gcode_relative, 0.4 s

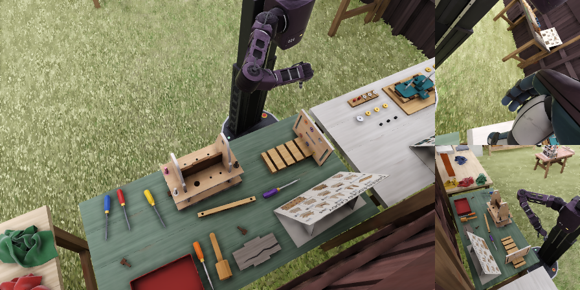R 277 -66 299, 11 16 -98, -59 80 7, 38, tips 12 14 104, 18 64 105, 4 64 105, -11 65 102, -23 67 92. Base. Camera 774 -948 1300, -39 30 -87, 59 81 1

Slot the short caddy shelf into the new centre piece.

G91 G1 X-3.1 Y40.2 Z-73.4 A7.4 B-9.8 C-4.6 S38.2
